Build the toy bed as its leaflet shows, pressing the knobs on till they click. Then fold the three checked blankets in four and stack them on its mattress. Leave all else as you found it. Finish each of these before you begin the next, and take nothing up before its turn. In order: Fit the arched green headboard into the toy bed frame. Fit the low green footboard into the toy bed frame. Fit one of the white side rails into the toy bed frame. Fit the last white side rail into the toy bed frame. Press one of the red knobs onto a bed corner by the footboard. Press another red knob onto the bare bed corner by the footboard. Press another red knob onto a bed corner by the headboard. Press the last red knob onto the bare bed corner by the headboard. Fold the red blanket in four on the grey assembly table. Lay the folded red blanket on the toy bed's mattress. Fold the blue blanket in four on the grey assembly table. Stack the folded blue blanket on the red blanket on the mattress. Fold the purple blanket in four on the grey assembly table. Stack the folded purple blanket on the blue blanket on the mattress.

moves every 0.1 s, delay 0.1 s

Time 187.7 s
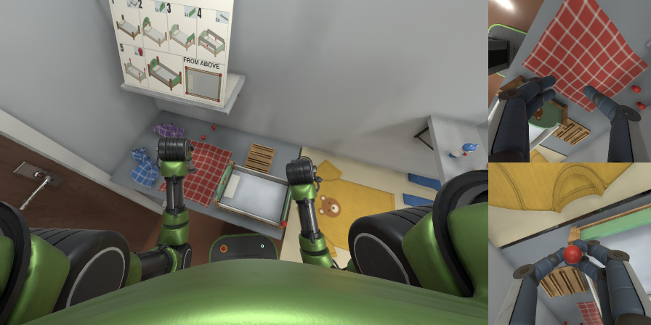C562 R555675326504600508444509417000t500491643i512513644m488499640e557648226 L441664338500600500473500596042t500530645i512471647m488471647e443651246

hold
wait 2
R500501499
R500502499
R500503499t500526484i500468480m500493496
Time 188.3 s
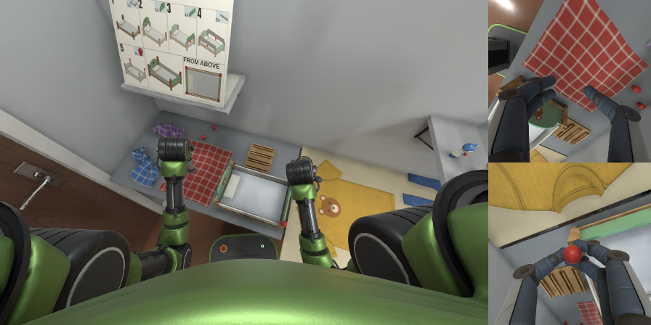C562 R555675325504600508444509417000t500491643i512513644m488499641e557648226 L441664337500600500473500596042t500530645i512471647m488471647e443651246

R500503499
R500504499
R500504500m500494497
R500504500
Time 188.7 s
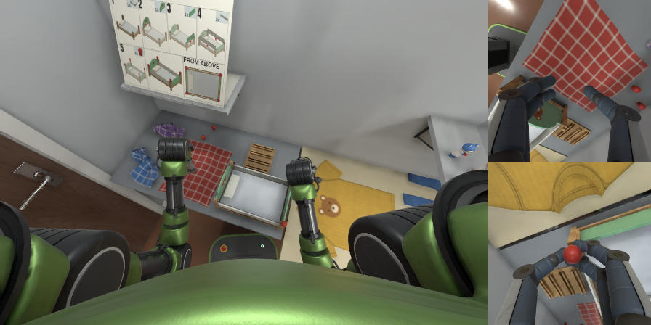C562 R555676325504600508444509417000t500491643i512513644m488499641e557648226 L441664337500600500473500596042t500530645i512471647m488471647e443651246

R500504500
R500503499
hold
R500502499m500495498
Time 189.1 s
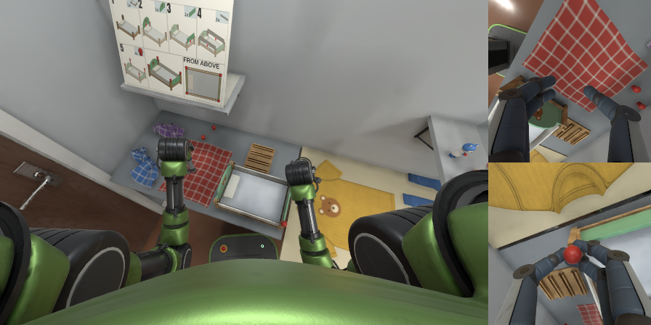C562 R555677326504600508444509417000t500491643i512513644m488499641e557648226 L441664338500600500473500596042t500530645i512471647m488471647e443651246

hold
hold
hold
Rt500520489i500474486m500497499
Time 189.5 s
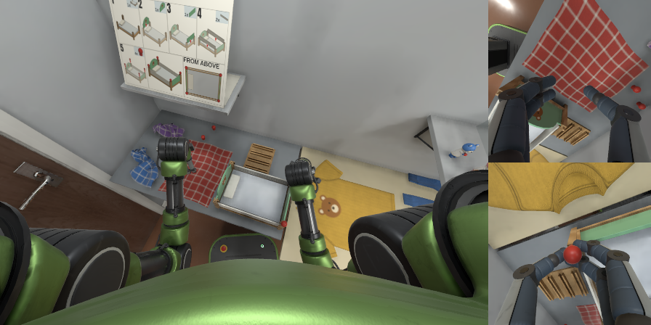C562 R555678326504600508444509417000t500491643i512513644m488499641e557648225 L441664338500600500473500596042t500530645i512471647m488471647e443651246

Rt500507497i500490496m500499500
Rt500499500i500501500m500501500
Rt500498500i500501500m500502500
Rt500497500i500502500m500504500
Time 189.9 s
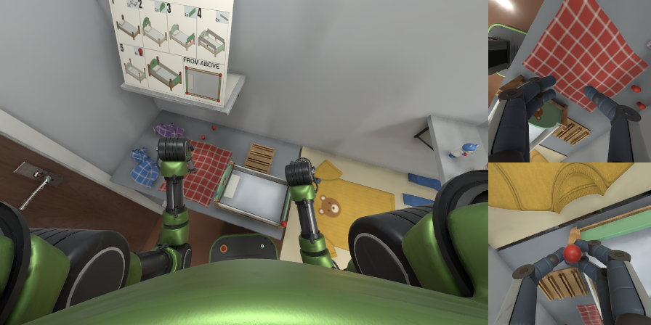C562 R555678326504600508444509417001t500489643i512515644m488499641e557648225 L441664338500600500473500596042t500530645i512471647m488471647e443651246

Rt500497500i500503500m500506501
Rt500485501i500514501m500526505
Rt500484502i500519502m500534506
Ri500521502m500537505
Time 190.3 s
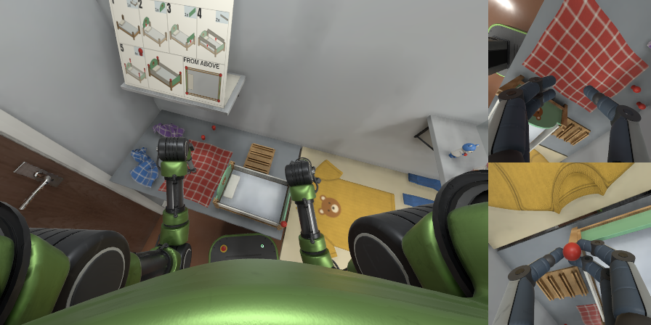C562 R555678326504600508444509417018t500481644i512521644m488510643e557648225 L441664338500600500473500596042t500530645i512471647m488471647e443651246

Rt500493501i500514501m500521502
Ri500507501m500505501
Rt500498500m500494500
hold
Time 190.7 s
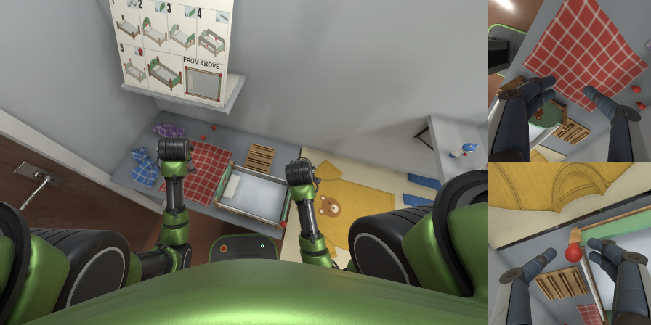C562 R555677326504600508444509417047t500471645i512535646m488536646e557648226 L441664338500600500473500596042t500530645i512471647m488471647e443651246

R500500499i500502502m500495500
hold
R500499499i500501502
R501499499
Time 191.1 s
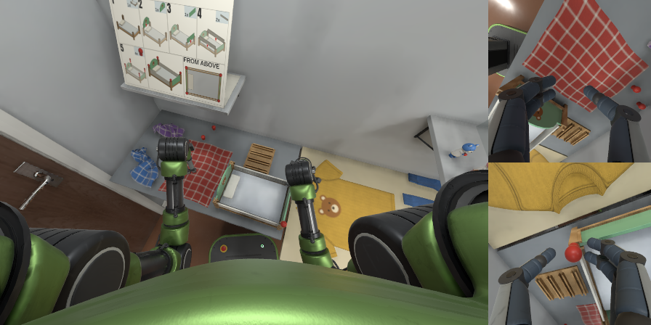C562 R555677326504600507444508417045t500470645i512534647m488529646e557648226 L441664338500600500473500596042t500530645i512471647m488471647e443651246

R501498499i500501501
R501497499
R500496499i500500501
R500495499500500500500i500499500
R500493499499500501500i500495499
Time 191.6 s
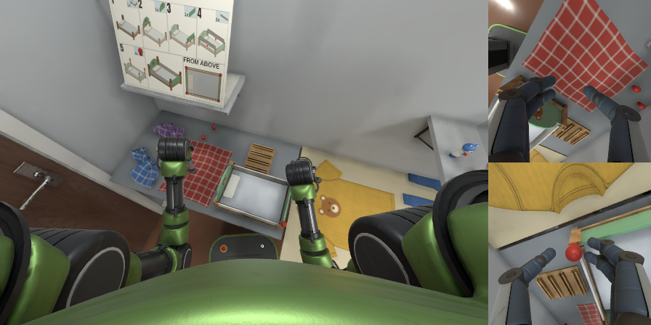C562 R555676326504600508444509417045t500470645i512535648m488529646e557648226 L441664338500600500473500596042t500530645i512471647m488471647e443651246

R500491499497500501500i500495499
R501489499496500502500
R501488499496500502500
R501487499496500503500
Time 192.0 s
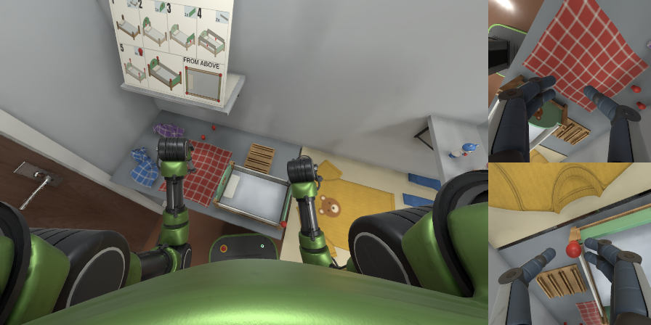C562 R555674326503600505444506417043t500470645i512530647m488529646e556649228 L441664338500600500473500596042t500530645i512471647m488471647e443651246

R501487499496500502500
R501488499497500502500
R501490499
R501493499
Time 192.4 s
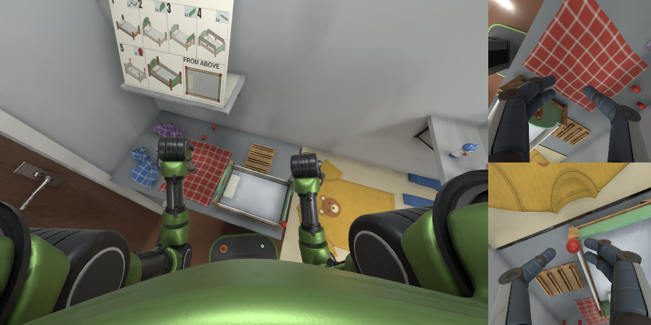C562 R555670325501600501444501417043t500470645i512530647m488529646e555649232 L441664337500600500473500596042t500530645i512471647m488471647e443651246

R500495499
hold
hold
hold
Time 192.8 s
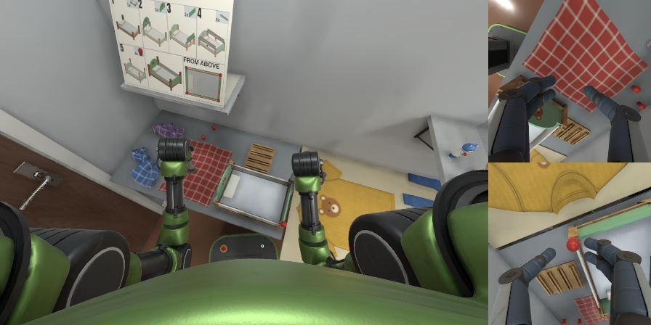C562 R555669325500600501444501417043t500470645i512530647m488529646e555650233 L441664337500600500473500596042t500530645i512471647m488471647e443651246

hold
Rt500504500i500495499m500496500
Ri500494499m500495500
Rt500504500
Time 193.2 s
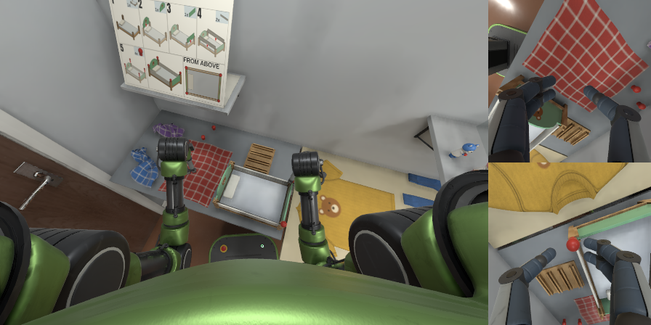C562 R555669325500600500444501417039t500471645i512528647m488528646e555650233 L441664337500600500473500596042t500530645i512471647m488471647e443651246

Rt500504500i500495500m500495500
Rt500504500i500496500m500495500
Rt500504500i500496500
Rt500504500i500496500m500495500
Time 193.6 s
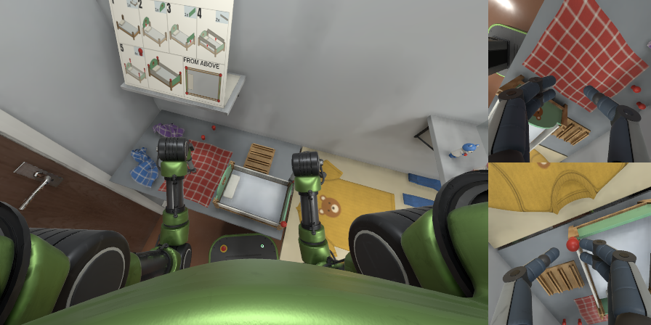C562 R555669325500600500444501417029t500476645i512522646m488522646e555650233 L441664337500600500473500596042t500530645i512471647m488471647e443651246

Rt500504500i500496500m500496500
Rt500504500i500496500m500496500
Rt500504500i500496500m500495500
Rt500504500i500496500
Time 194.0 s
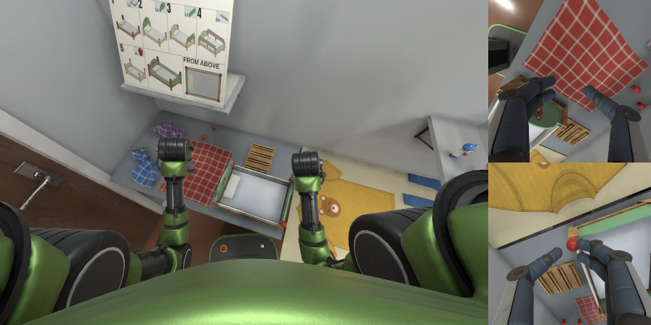C562 R555669325500600500444500417020t500481645i512518646m488518646e555650233 L441664337500600500473500596042t500530645i512471647m488471647e443651246

Rt500504500i500496500m500495500
Rt500504500i500496500m500495500
Rt500504500i500496500m500495500
Rt500504500i500496500m500495500
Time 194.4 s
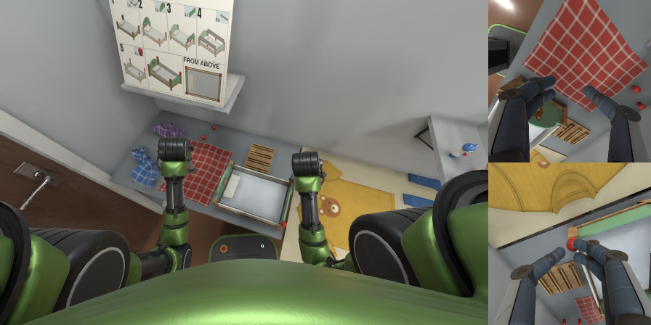C562 R555669325500600500444500417010t500486645i512514646m488512647e555650233 L441664337500600500473500596042t500530645i512471647m488471647e443651246

Rt500504500i500496500m500495500
Rt500504500i500496500m500495500
Rt500504500i500496500m500495500
Rt500504500i500496500
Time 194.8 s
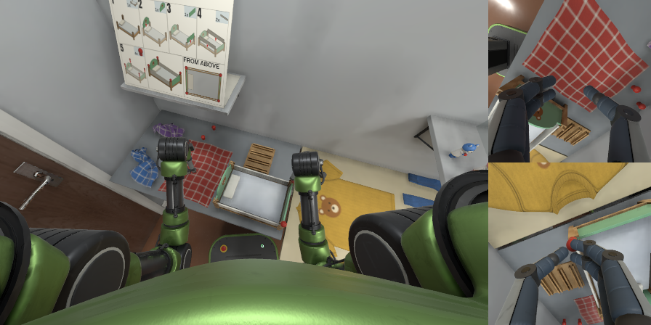C562 R555669325500600500444500417001t500490645i512509646m488507647e555650233 L441664337500600500473500596042t500530645i512471647m488471647e443651246

R499500499t500504500i500496500
Rt500504499i500497499m500497499
R498500498t500515492i500488495m500487494
Rt500527482i500479488m500477487
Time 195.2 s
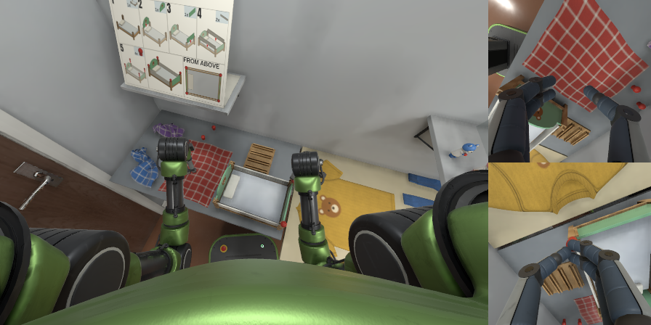C562 R555669325500600501444501417000t500494645i512505646m488504647e555650233 L441664337500600500473500596042t500530645i512471647m488471647e443651246

R499499498t500529478i500476485m500475484
Rt500522485i500482490m500481488
Rt500512493i500490495m500489494
Rt500506497i500495498m500494497
Rt500500499i500499500m500499500
Rt500494502i500504502m500503502
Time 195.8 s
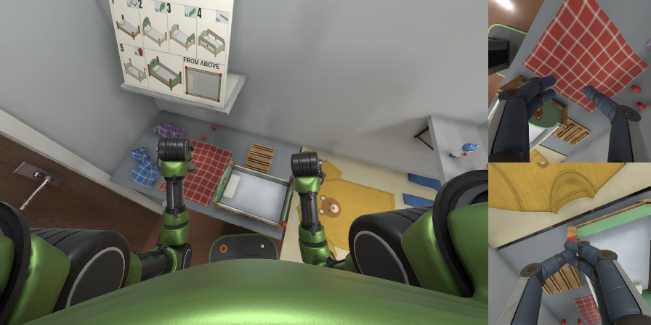C562 R555669325500600500444500417000t500501641i512501644m488499644e555650233 L441664337500600500473500596042t500530645i512471647m488471647e443651246

Rt500494502i500505502m500504502
hold
Rt500495502
Ri500504501m500504501
R500500499
R500501499t500495501
R500502499t500494501
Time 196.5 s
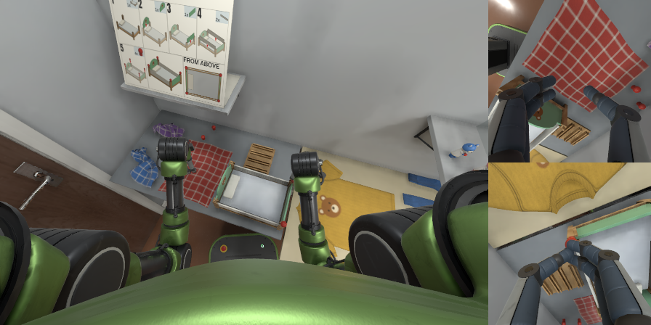C562 R555669325500600501444501417000t500498642i512505646m488501645e555650233 L441664337500600500473500596042t500530645i512471647m488471647e443651246

R500503499m500505502
R500504499m500505502
R500504499
R500504499t500505498i500495498m500496498
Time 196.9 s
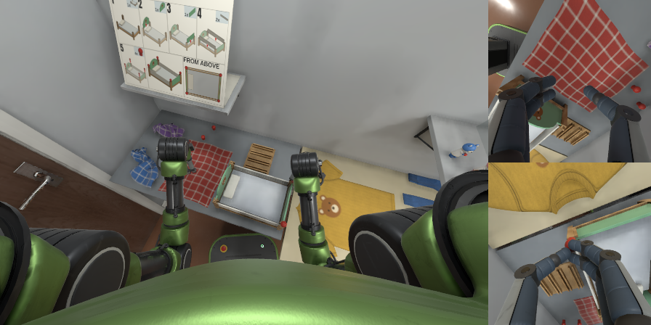C562 R555670325500600500444500417000t500493642i512507646m488505647e555650232 L441664337500600500473500596042t500530645i512471647m488471647e443651246

R500504499t500520489i500483492m500484491
R500504500t500531479i500474485m500474484
R500504500t500527481
R500504500t500517488i500485491m500483490
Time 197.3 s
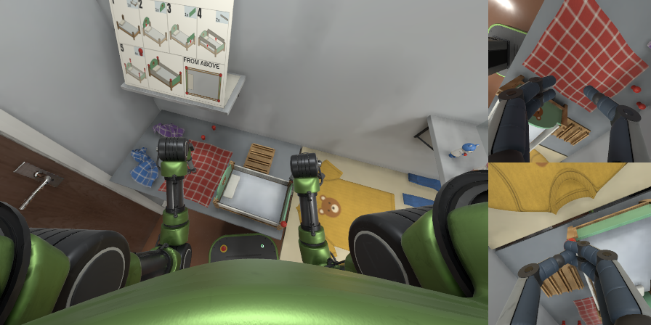C562 R555671325500600500444500417000t500502638i512499643m488499643e555650232 L441664338500600500473500596042t500530645i512471647m488471647e443651246

R500503499t500510493i500491495m500490494
R500504499t500512492i500490495m500488493
R500505499t500522483i500481488m500479486
Rt500523483
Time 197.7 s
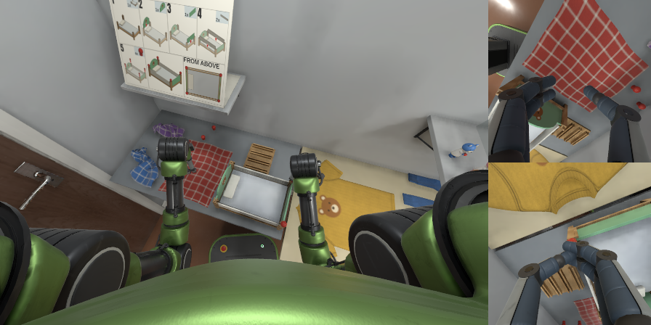C562 R555671325500600501444501417000t500501638i512499642m488499643e555650232 L441664338500600500473500596042t500530645i512471647m488471647e443651246

R500506498t500523484m500478486
hold
R500503498t500517488i500485492m500484490
hold
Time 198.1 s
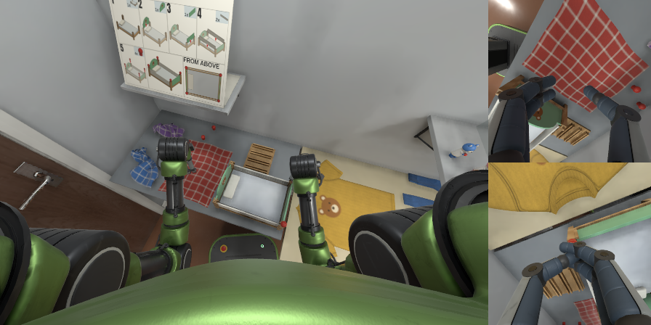C562 R555672325500600501444501417000t500508635i512494639m488493640e555649231 L441664338500600500473500596042t500530645i512471647m488471647e443651246

Ri500485491
Rt500517488m500484490
hold
hold
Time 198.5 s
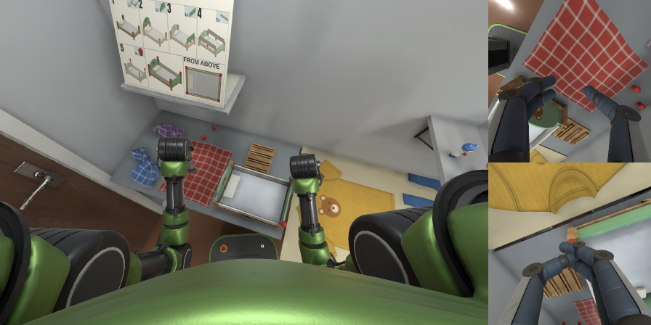C562 R555672325500600501444501417000t500508635i512494640m488493640e555649231 L441664338500600500473500596042t500530645i512471647m488471647e443651246

Rt500514490i500487492m500486491
Rt500510494i500491496m500490495
Rt500505498i500495499m500494498
R501503499t500500501i500499501m500498501
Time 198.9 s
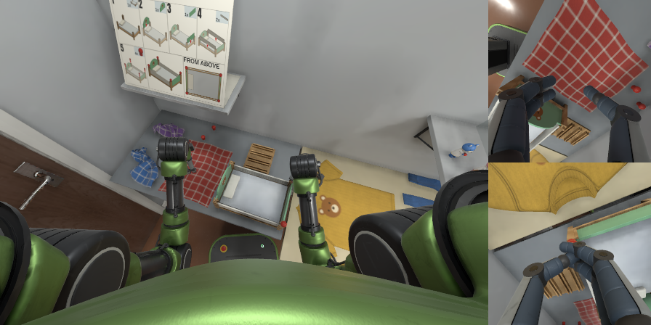C562 R555672325500600501444501417000t500508636i512495641m488493641e555649231 L441664338500600500473500596042t500530645i512471647m488471647e443651246

R501504499t500495503i500503502m500501502
R501506499t500506496i500494497m500492496
R500508499t500517487i500484490m500483488
R500509499t500518486i500483489m500482487
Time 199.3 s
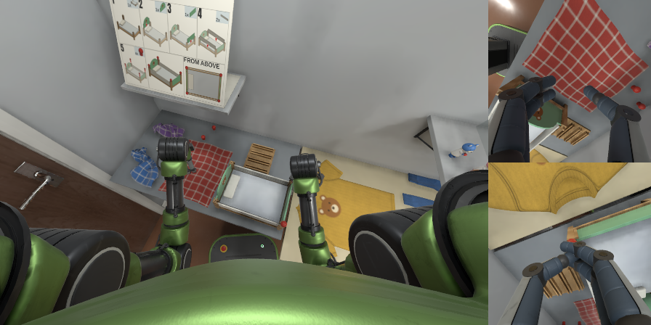C562 R555672325500600501444501417000t500507636i512495642m488494642e555649231 L441664338500600500473500596042t500530645i512471647m488471647e443651246

R500509499
R500510498t500516488m500484489
R500510498t500516489i500485490
R500510498
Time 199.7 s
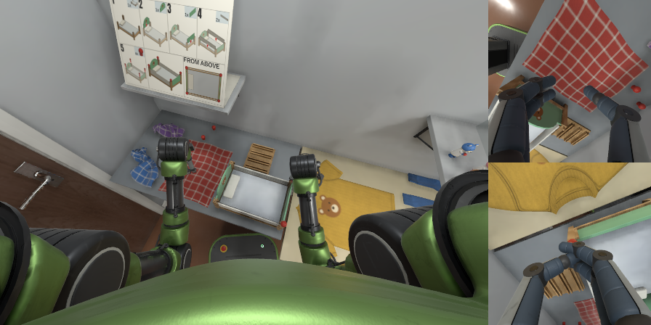C562 R555673326500600501444501417000t500510634i512493640m488492640e555649232 L441664338500600500473500596042t500530645i512471647m488471647e443651246

Rt500515490
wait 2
R500511498t500514490i500486491m500485489
Rt500513491m500486489
R500512498
R500513497i500487491m500487490
R500514497t500512492m500488490
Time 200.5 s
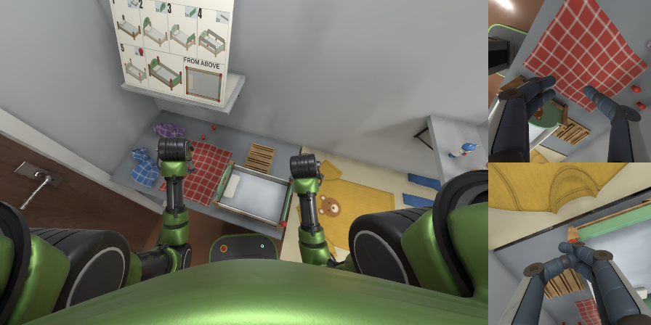C562 R555673326500600501444501417000t500510634i512493640m488492639e555649232 L441664338500600500473500596042t500530645i512471647m488471647e443651246

Rt500511493i500488491
Ri500488491m500489490
Rt500510494i500489491
Rt500509494m500490491
Rt500508495i500490492
Rt500508496m500491492
Rt500507497i500491493
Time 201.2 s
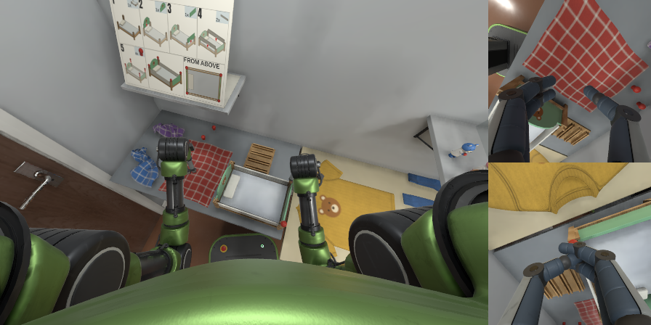C562 R555674326500600501444501417000t500511632i512494637m488493635e555649232 L441664338500600500473500596042t500530645i512471647m488471647e443651246

Ri500491493m500492493
R500513497t500506497i500492493
R500513498m500492494
R500514498i500492494m500491495
R500514498t500505498
R500515498t500505499i500492495m500491495
R500516498
R500517498m500491494
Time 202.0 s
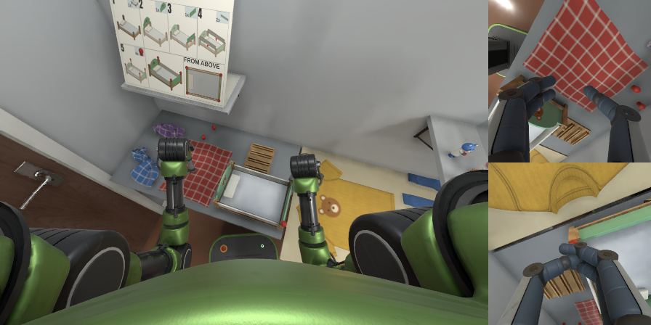C562 R555674326500600501444500417000t500512631i512494635m488494635e555649232 L441664338500600500473500596042t500530645i512471647m488471647e443651246

R500518498
Ri500492494
hold
hold
Ri500492495
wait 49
R500515497
R500513497
R500509497
R500506497
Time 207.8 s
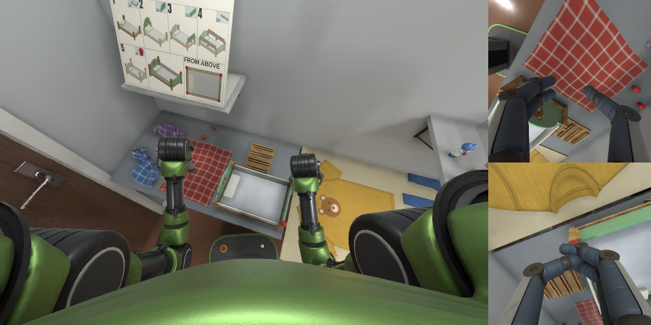C562 R555674327500600500444500417000t500512630i512495634m488494634e555650232 L441664338500600500473500596042t500530645i512471647m488471647e443651247

R500503497t500505499
R499499497t500505498
R499496497i500492496
R499493497t500504498i500494497m500493496
